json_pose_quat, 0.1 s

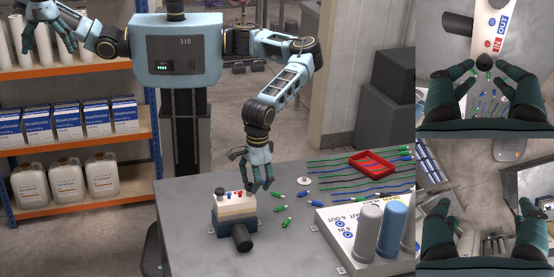R 363 -330 490, 0 0 -100, 0 100 0, 112, tips 19 -66 131, 19 66 131, -19 66 131, -19 -66 131. L 539 254 147, 0 0 -100, -90 -43 0, 34, tips 18 26 131, 19 -25 131, -19 -25 131, -19 25 131. Base. Camera 1599 171 908, -86 -4 -50, -3 100 -2
{"right": {"position": [0.363, -0.330, 0.490], "rotation": [0.001, 0.000, -1.000, 0.000], "gripper": 0.112, "thumb": [0.019, -0.066, 0.131], "index": [0.019, 0.066, 0.131], "middle": [-0.019, 0.066, 0.131], "ring": [-0.019, -0.066, 0.131]}, "left": {"position": [0.539, 0.254, 0.147], "rotation": [0.001, 0.846, -0.534, 0.000], "gripper": 0.034, "thumb": [0.018, 0.026, 0.131], "index": [0.019, -0.025, 0.131], "middle": [-0.019, -0.025, 0.131], "ring": [-0.019, 0.025, 0.131]}, "base": [0.000, 0.000, 0.000]}

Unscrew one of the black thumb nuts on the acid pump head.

{"right": {"rotation": [0.000, 0.000, -1.000, 0.000]}, "left": {"position": [0.547, 0.255, 0.148], "rotation": [0.001, 0.713, -0.701, -0.001], "gripper": 0.013, "thumb": [0.018, 0.015, 0.131], "index": [0.019, -0.014, 0.131], "middle": [-0.019, -0.014, 0.131], "ring": [-0.019, 0.014, 0.131]}}
